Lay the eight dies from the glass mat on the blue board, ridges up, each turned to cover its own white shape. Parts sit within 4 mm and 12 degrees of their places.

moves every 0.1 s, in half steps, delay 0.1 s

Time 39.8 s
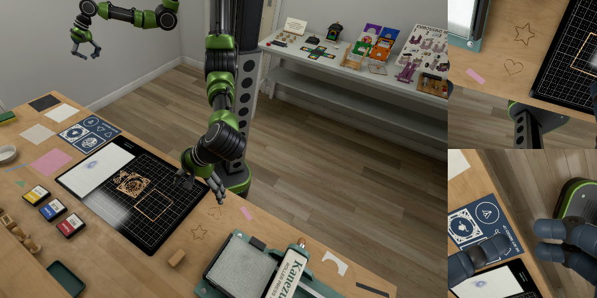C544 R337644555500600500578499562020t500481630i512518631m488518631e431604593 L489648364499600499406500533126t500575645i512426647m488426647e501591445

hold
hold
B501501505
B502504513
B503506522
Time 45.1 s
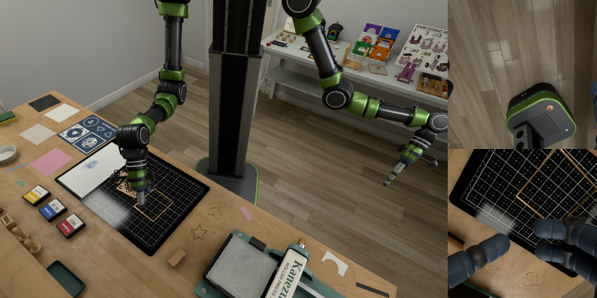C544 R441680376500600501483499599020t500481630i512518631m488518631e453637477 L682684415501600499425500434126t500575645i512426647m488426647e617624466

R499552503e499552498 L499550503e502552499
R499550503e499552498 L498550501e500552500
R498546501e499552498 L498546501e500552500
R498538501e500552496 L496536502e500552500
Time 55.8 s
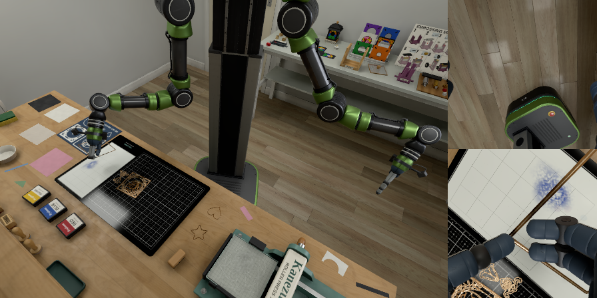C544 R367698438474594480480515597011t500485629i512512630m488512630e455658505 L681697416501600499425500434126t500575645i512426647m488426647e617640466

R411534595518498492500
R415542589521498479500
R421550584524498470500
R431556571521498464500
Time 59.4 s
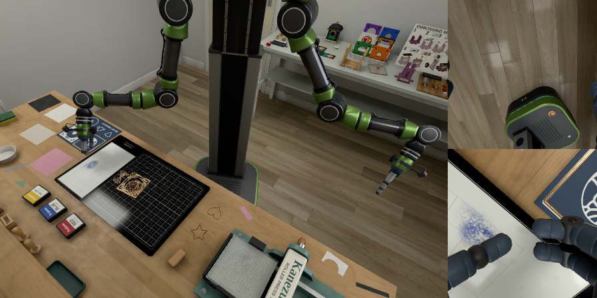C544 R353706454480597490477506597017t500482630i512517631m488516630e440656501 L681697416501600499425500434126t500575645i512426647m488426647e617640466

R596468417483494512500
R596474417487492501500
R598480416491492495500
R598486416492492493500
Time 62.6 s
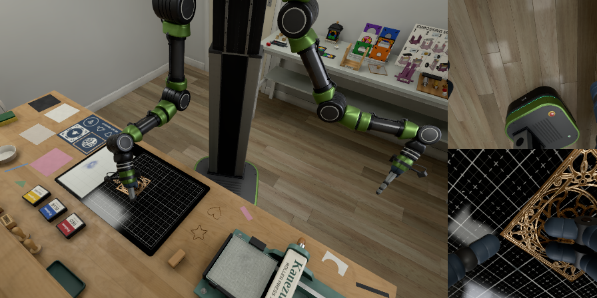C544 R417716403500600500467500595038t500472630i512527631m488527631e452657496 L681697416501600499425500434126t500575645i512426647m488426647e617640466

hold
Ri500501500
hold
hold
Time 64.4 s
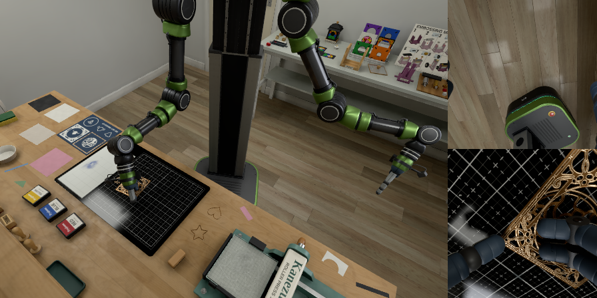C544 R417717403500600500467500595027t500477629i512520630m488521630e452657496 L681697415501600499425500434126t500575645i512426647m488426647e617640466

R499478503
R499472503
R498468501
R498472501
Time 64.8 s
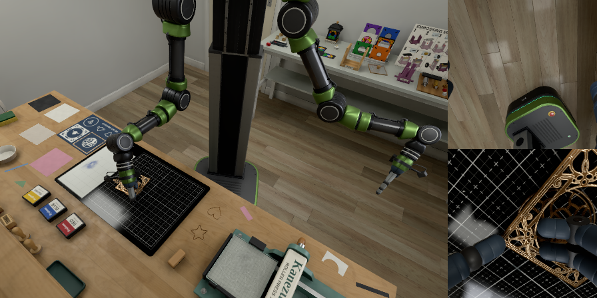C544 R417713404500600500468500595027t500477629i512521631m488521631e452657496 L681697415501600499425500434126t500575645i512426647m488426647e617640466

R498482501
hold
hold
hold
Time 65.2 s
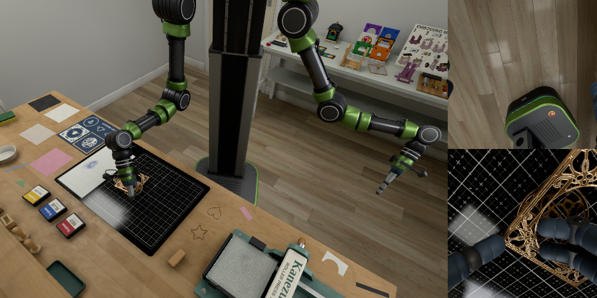C544 R417711403500600500467500595027t500477629i512521631m488521631e452657496 L681697415501600499425500434126t500575645i512426647m488426647e617640466

R485484511491500504500
R469470523482500508500
R445458538472502515500
R426454551467502519500
R411456560468504521500
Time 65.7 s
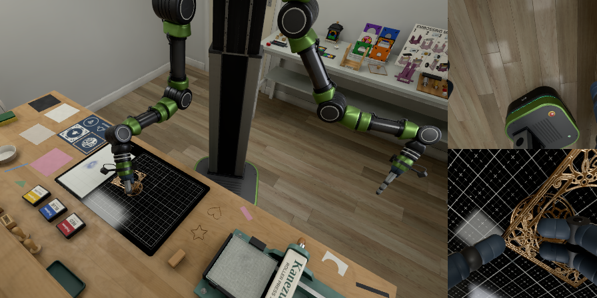C544 R410706407494599488468509594027t500477629i512521631m488521631e456658503 L681697415501600499425500434126t500575645i512426647m488426647e617640466

R401462567475504522500
R396468571485506520500
R392474573494506516500
R393482574500506511500
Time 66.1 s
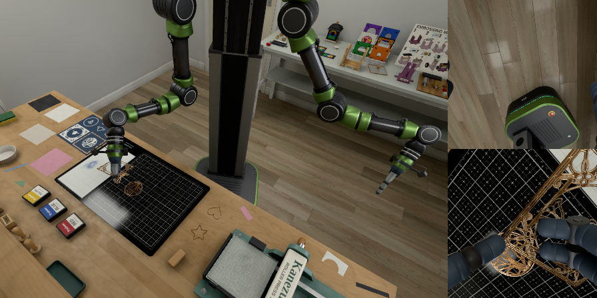C544 R393699418482595475468518593027t500477629i512521631m488521631e460658508 L681697416501600499425500434126t500575645i512426647m488426647e617640466

R394486576504506509500
R396490580508508507500
R396492582508508507500
R397496584507508506500
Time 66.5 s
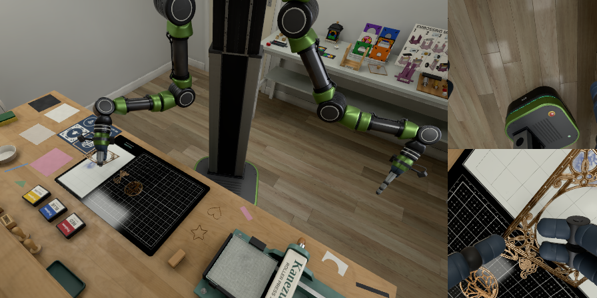C544 R377697429476594477470516594027t500477629i512521631m488521631e457658505 L681697415501600499425500434126t500575645i512426647m488426647e617640466

R397498584507508506500
R398502585507508506500
R401506586508508507500
R402510588508508507500t500503499i500496498m500496498
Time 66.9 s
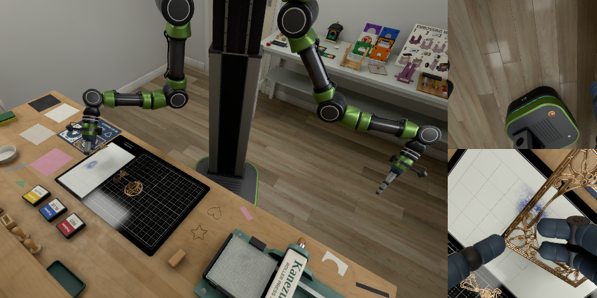C544 R357696446472594482475511596027t500477629i512521631m488521631e447657503 L681697416501600499425500434126t500575645i512426647m488426647e617640466

R404514589507508506500
R404518589507506506500
R406522588507506501500
R406528588510506493500
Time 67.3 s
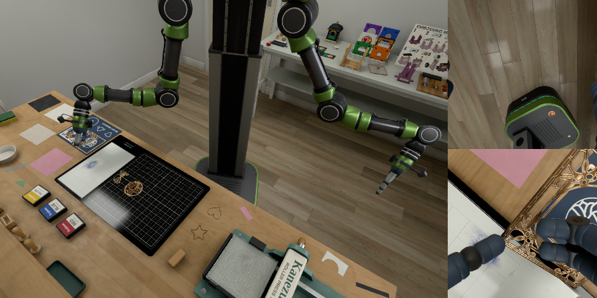C544 R342699459468594486478507597027t500477629i512520631m488521630e440656502 L681697416501600499425500434126t500575645i512426647m488426647e617640466

R408534588513506481500
R413542581514506472500
R422546570514504463500
R437550559511502462500
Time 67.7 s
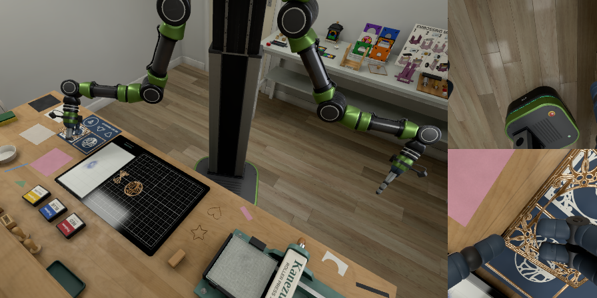C544 R325706475479598494482502598027t500477629i512520631m488521630e416648503 L681697415501600499425500434126t500575645i512426647m488426647e617640466

R451550546510502463500
R472544530506502473500
R488536517
R499528507502500495500
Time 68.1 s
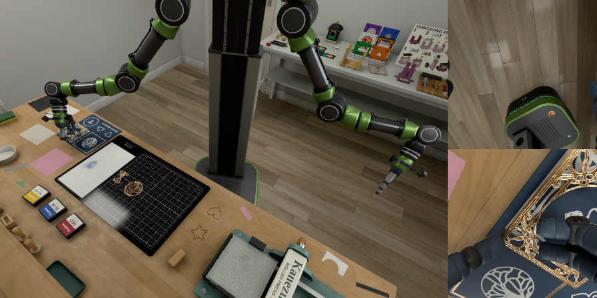C544 R317714483499600499483500599027t500477629i512520631m488521630e397636504 L681697416501600499425500434126t500575645i512426647m488426647e617640466

R503522501
R503514501
hold
R501502502
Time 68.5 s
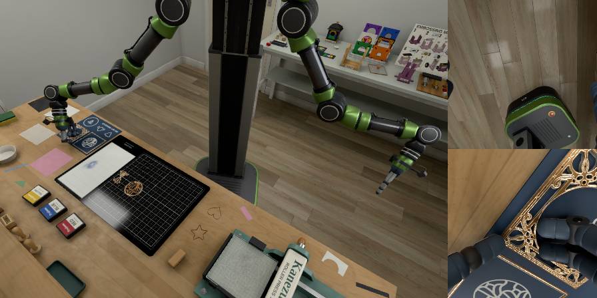C544 R317718483500600500483500599027t500477629i512520631m488521630e396635504 L681697415501600499425500434126t500575645i512426647m488426647e617640466

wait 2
R500504504t500502499i500498499m500498499
R499506507t500501500i500499500m500499500
Rt500499500i500501500m500501500
R500504504t500497500i500503500m500503500
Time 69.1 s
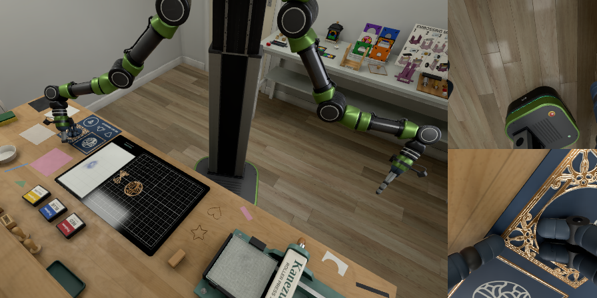C544 R317718483500600500483500599027t500477629i512520631m488521630e395634504 L681697416501600499425500434126t500575645i512426647m488426647e617640466

R500492504i500504500m500504500
R500478504i500503500m500503500
R499462503t500498501
R501456502
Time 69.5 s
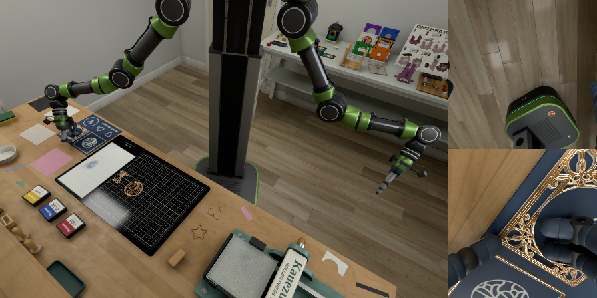C544 R317716484500600500483500599033t500474629i512524631m488524630e397636504 L681697416501600499425500434126t500575645i512426647m488426647e617640466

R503466501i500501500m500501500
R503482501t500501500i500502500
Rt500501500
Ri500501500
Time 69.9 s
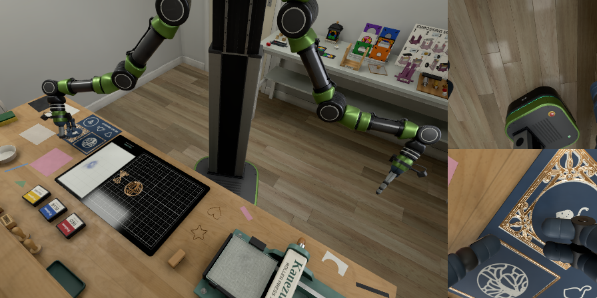C544 R317711484500600500483500599035t500473629i512524631m488525631e398637504 L681697415501600499425500434126t500575645i512426647m488426647e617640466

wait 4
R501498502
hold
hold
R516488491496500511500t500496500i500504500m500504500
R531476477495500522500t500487508i500513508m500513508
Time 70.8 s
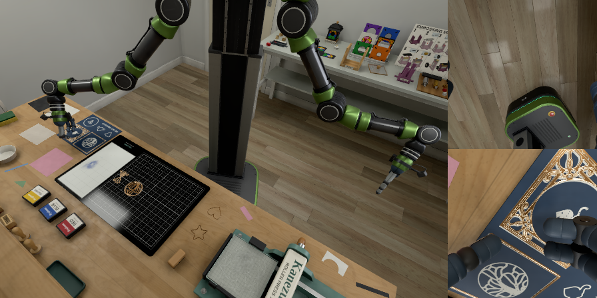C544 R317711484500600500483500599035t500474629i512525631m488525631e400638504 L681697415501600499425500434126t500575645i512426647m488426647e617640466

R554468460491500535500t500486510i500514510m500514510
R568462447489500540500
R583464436487502539500
R592468426486502533500
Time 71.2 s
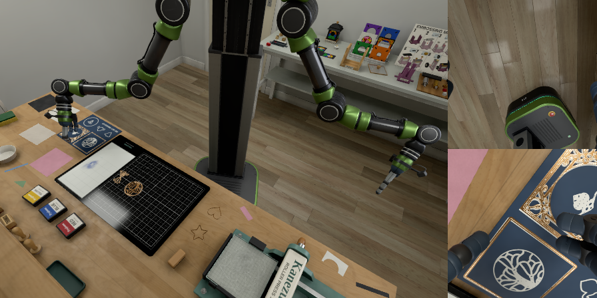C544 R324706478483598496483501599062t500460638i512539640m488539640e416648503 L681697416501600499425500434126t500575645i512426647m488426647e617640466

R596474422486500522500
R597478419487500510500
R597484419487500501500
R597486419489500496500
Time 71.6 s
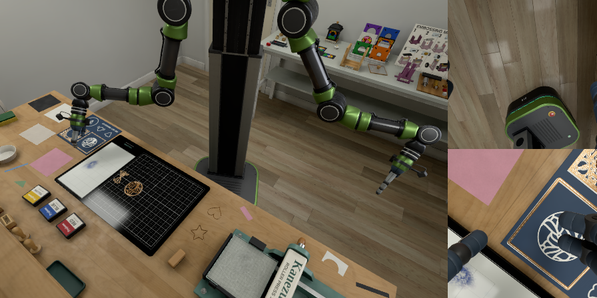C544 R340701464468594489484506598064t500459639i512540641m488540640e439656503 L681697415501600499425500434126t500575645i512426647m488426647e617640466

R597490419490500493500
R598490421490500493500
R601494422490500492500
R601494422491500491500
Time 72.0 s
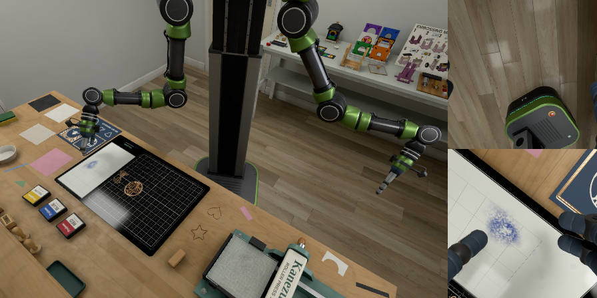C544 R359699448471594483484512598064t500459639i512540641m488540640e454658505 L681697415501600499425500434126t500575645i512426647m488426647e617640466

R602496424491498491500
R602498425491498491500
R604500429491500491500
R604500429493500490500
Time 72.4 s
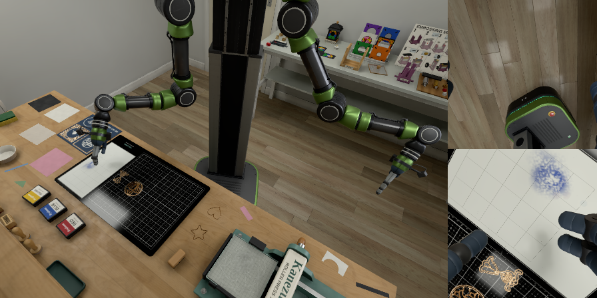C544 R377698434476595479485518597064t500459639i512540641m488540640e461658508 L681697415501600499425500434126t500575645i512426647m488426647e617640466

R605502431500500485500
R605504431506500480500
R604506434515500476500
R598508436523500474500
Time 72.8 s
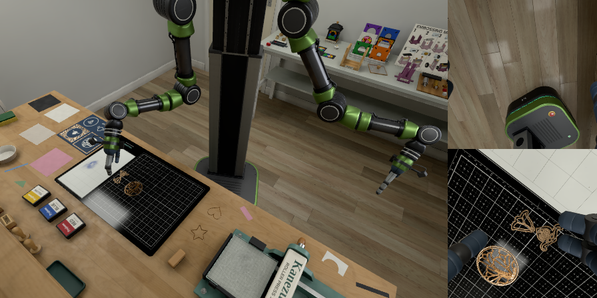C544 R396699421484597480487518598064t500459639i512540641m488540640e462658510 L681697416501600499425500434126t500575645i512426647m488426647e617640466

R589510445531500475500
R576512455530500480500
R550508471522500486500
hold
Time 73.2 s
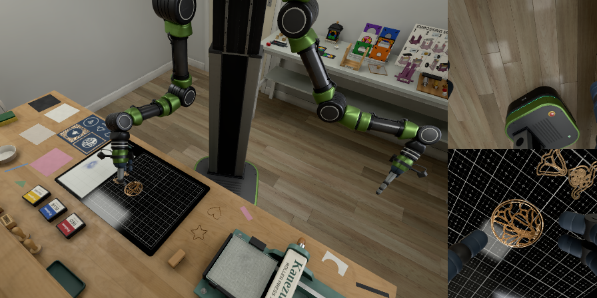C544 R412701412497600497488502599064t500459639i512540641m488540640e456658503 L681697415501600499425500434126t500575645i512426647m488426647e617640466

hold
hold
R499500503
hold
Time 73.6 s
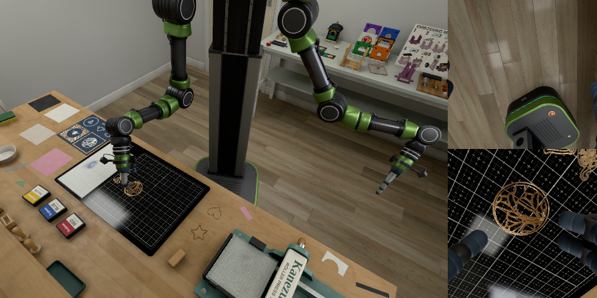C544 R413701411500600500488500599064t500459639i512540641m488540640e455658502 L681697416501600499425500434126t500575645i512426647m488426647e617640466

hold
hold
R496502502
hold
hold
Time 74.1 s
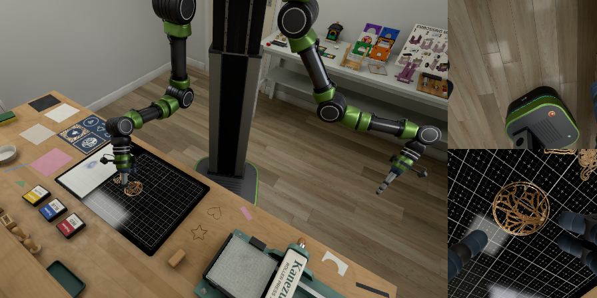C544 R413701411500600500488500599064t500459639i512540641m488540640e455658502 L681697415501600499425500434126t500575645i512426647m488426647e617640466

hold
R499512503500510500500
R499524503500520500500
R499534503500528500500
R498536501498528501500
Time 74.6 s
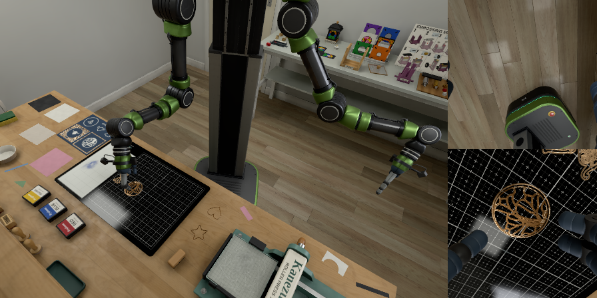C544 R413703411500600500493500600064t500459639i512540641m488540640e456658502 L681697415501600499425500434126t500575645i512426647m488426647e617640466

R499540503
R501544502
R499546503500504500500
R498546501
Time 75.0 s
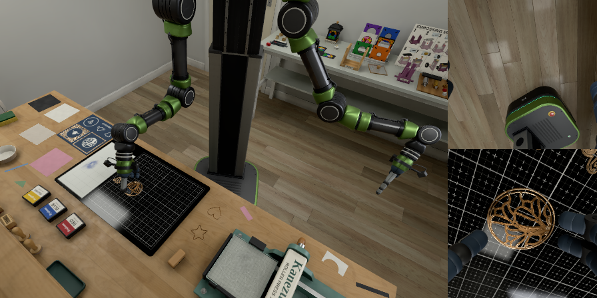C544 R413711411500600500506500600064t500459639i512540641m488540640e457658504 L681697416501600499425500434126t500575645i512426647m488426647e617640466

R498534501
hold
Rt500499501
Ri500498501
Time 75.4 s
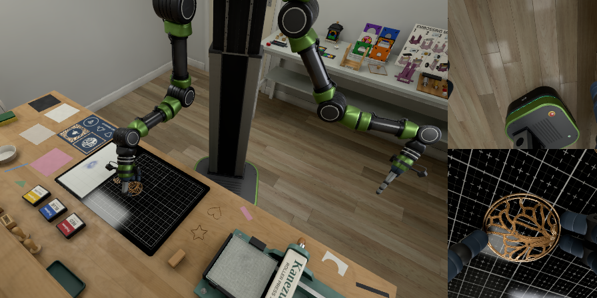C544 R413715411499600500507500600064t500460639i512541640m488541640e456658503 L682697416501600499425500434126t500575645i512426647m488426647e617640466

Rm500498501
hold
Rt500504494i500493494m500493494
hold
Rt500505493i500494493m500494493
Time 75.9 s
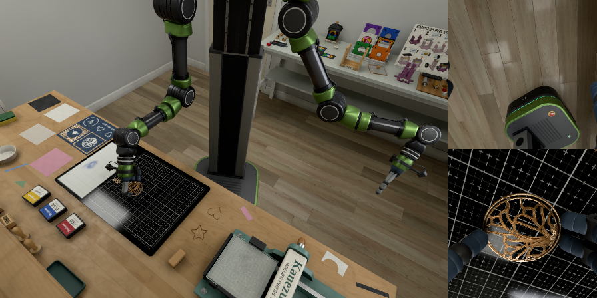C544 R413715411499600500507500600060t500461637i512537638m488537638e456658504 L681697416501600499425500434126t500575645i512426647m488426647e617640466

Rt500502500i500499499m500499500
Rt500505501i500497501m500497501
Rt500508500i500495501m500495501
Rt500510499i500493500m500493500
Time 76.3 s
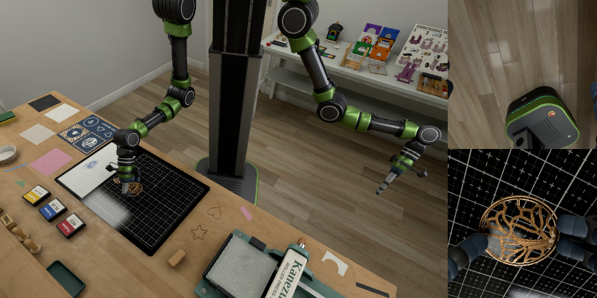C544 R413716411499600499507501600059t500461634i512536635m488537635e457658504 L681697415501600499425500434126t500575645i512426647m488426647e617640466

hold
R500498504t500511498i500493499m500493499
R500488504
R500472504
R499458503
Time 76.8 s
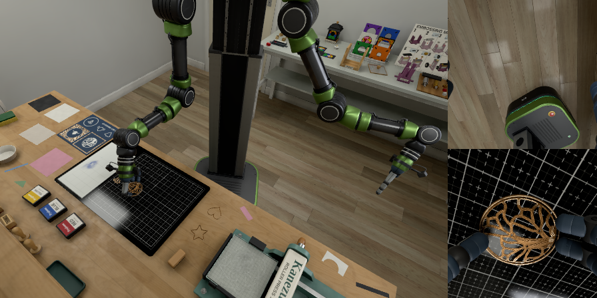C544 R413715411500600500507500600058t500462635i512536636m488537636e457658504 L681697415501600499425500434126t500575645i512426647m488426647e617640466

R499460503
R499474503
hold
hold
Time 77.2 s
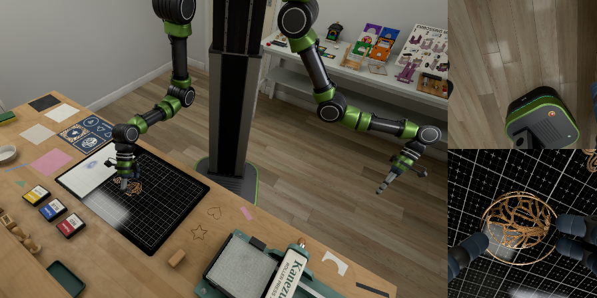C544 R414709411499600500507500600058t500462635i512536636m488537636e457658504 L681697416501600499425500434126t500575645i512426647m488426647e617640466

hold
R481490517491500504500
R465480533480500509500
R442472557472500517500
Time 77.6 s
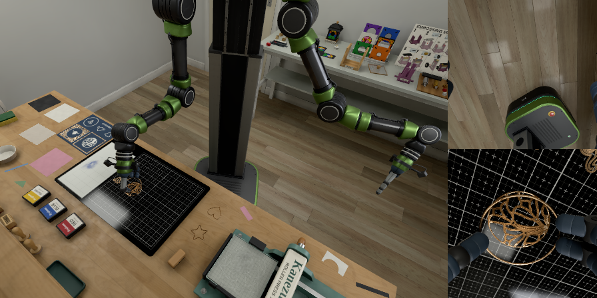C544 R412708412498600498506503600058t500462635i512536636m488537636e458658507 L681697415501600499425500434126t500575645i512426647m488426647e617640466

R426472575469500523500
R412476588472500526500
R407480595480500524500
R405484595491502519500
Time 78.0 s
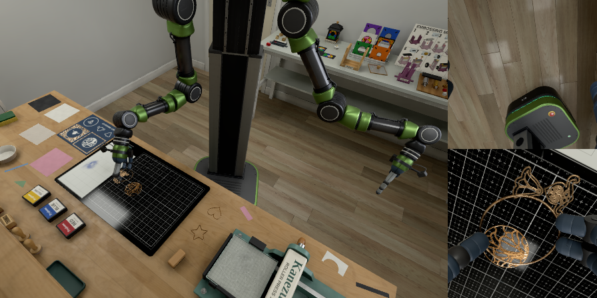C544 R401704423488598482505519598058t500462635i512536636m488537636e465657515 L681697416501600499425500434126t500575645i512426647m488426647e617640466

R405488595500502515500
R406492599505502511500
R407494601509502509500
R411496604510502508500
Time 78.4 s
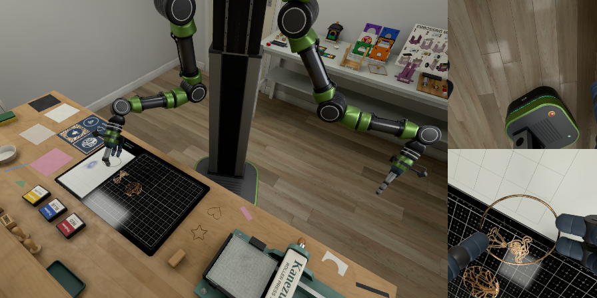C544 R384701439478595479504523597058t500462635i512536636m488537636e470657514 L681697415501600499425500434126t500575645i512426647m488426647e617640466

R412496606512502508500
R414498607511502506500
R415500608511502506500
R418502609511502506500
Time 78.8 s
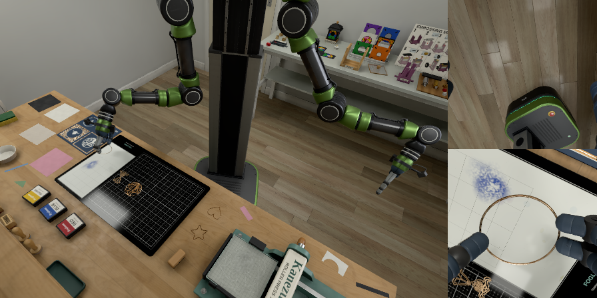C544 R367701459473595485504516599058t500462635i512536636m488537636e464658508 L681697415501600499425500434126t500575645i512426647m488426647e617640466

R418504611511502506500
R421506612511502506500
R422508614511502506500
R424512613511502506500
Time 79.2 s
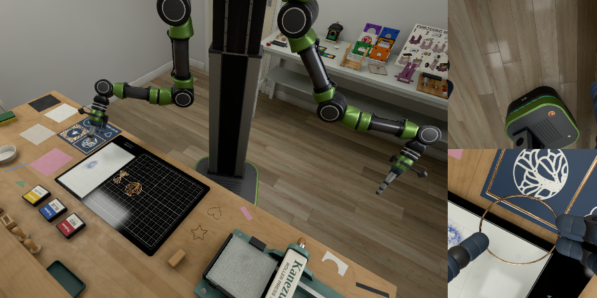C544 R353701478470595491504511599058t500462635i512536636m488537636e455658506 L681697415501600499425500434126t500575645i512426647m488426647e617640466

R425514615510502502500
R426518614511502495500
R426520614510502484500
R428526609509502472500
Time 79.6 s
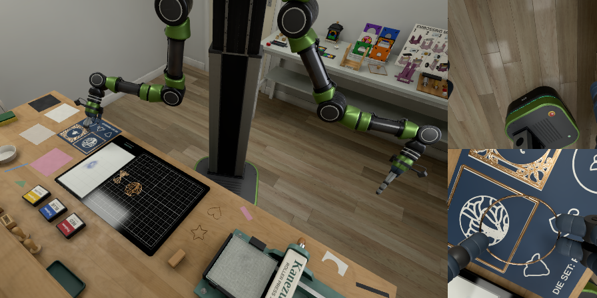C544 R342704496469595496505506600058t500462635i512536636m488537636e446657507 L681697416501600499425500434126t500575645i512426647m488426647e617640466

R432530603505502463500
R440534591503500459500
R450536575500500461500
R469534547500500471500
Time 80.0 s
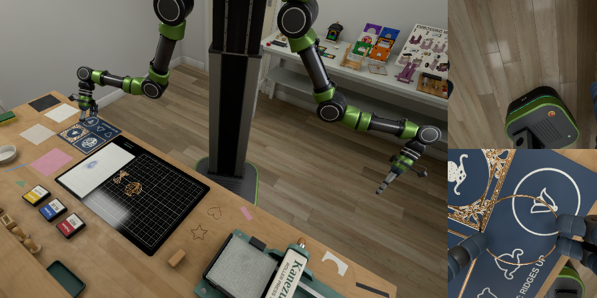C544 R330710515491600500506501600058t500462635i512536636m488537636e417648516 L681697416501600499425500434126t500575645i512426647m488426647e617640466

R487532524
R499528507
R503522501
R502514499
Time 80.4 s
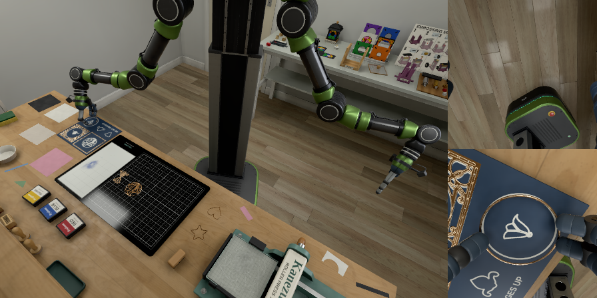C544 R327715520500600500506500600058t500462635i512536636m488537636e410644518 L681697416501600499425500434126t500575645i512426647m488426647e617640466

hold
hold
hold
R501498502t500505499i500496499m500496499
R501494502t500501500i500499500m500499500
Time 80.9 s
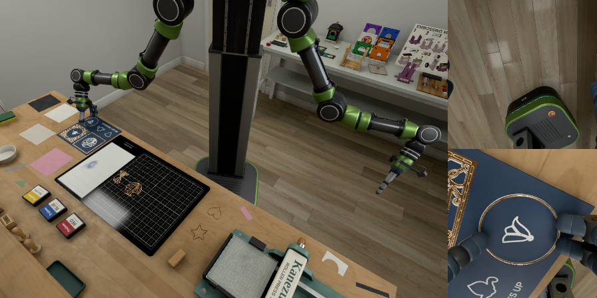C544 R327716520500600500506500600058t500462635i512536636m488537636e410644518 L681697416501600499425500434126t500575645i512426647m488426647e617640466

Rt500498502i500502502m500502502
R500494500t500498503i500502503m500502503
R500488500t500498503
R502478499
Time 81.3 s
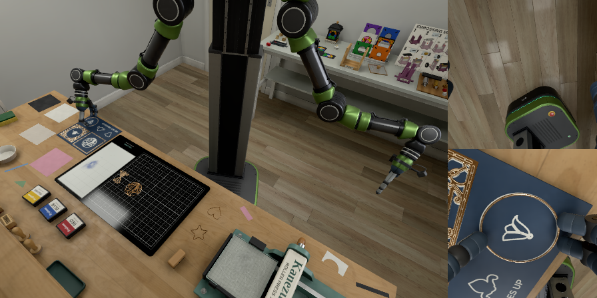C544 R327715520500600500506500600062t500460637i512539639m488539639e411645518 L681697416501600499425500434126t500575645i512426647m488426647e617640466

R508470488500500509500t500501501
R520466471500500520500
R536464449500500533500
R550460427498500540500
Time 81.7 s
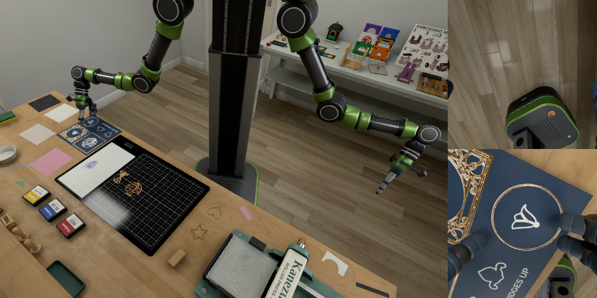C544 R329710515490600500506500600062t500460638i512539639m488539639e420650515 L681697416501600499425500434126t500575645i512426647m488426647e617640466

R564460408497500541500
R570464396494500536500
R573470390491500524500
R573476388490500511500
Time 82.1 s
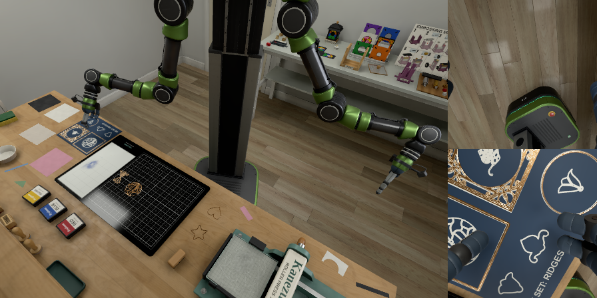C544 R339704500471596499506503600061t500460638i512539639m488539639e439656509 L681697416501600499425500434126t500575645i512426647m488426647e617640466

R573480388487498501500
R573484388488498497500
R573488390489498494500
R576490391489498494500
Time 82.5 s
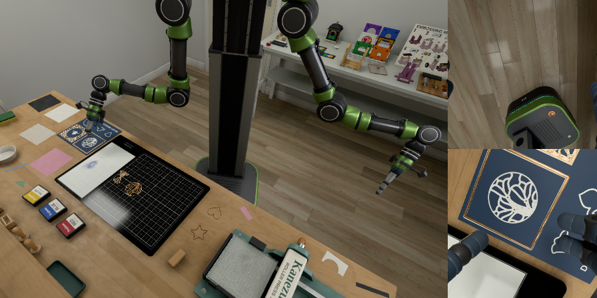C544 R352700481469595493505510599061t500460638i512539639m488539639e454658506 L681697415501600499425500434126t500575645i512426647m488426647e617640466

R579490392489498494500
R579492392489498494500
R581494393489498494500
R582496395488498492500
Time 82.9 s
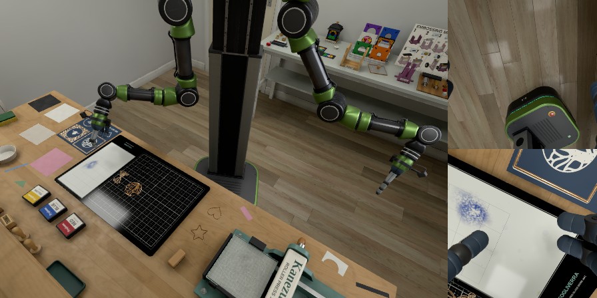C544 R367699459473595486505516599061t500460638i512539639m488539639e465658508 L681697415501600499425500434126t500575645i512426647m488426647e617640466

R586498398490498492500
R586498400490498492500
R590500403490498492500
R591502404490498492500
